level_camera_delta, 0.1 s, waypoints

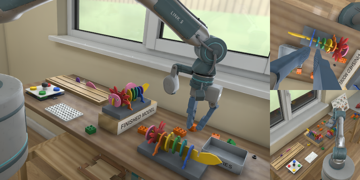R 221 334 618, -1 100 2, -82 -2 57, 16. Base. Camera 481, 4 35 94, 100 -10 0

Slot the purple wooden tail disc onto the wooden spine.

R456465555500485500500 B501500500
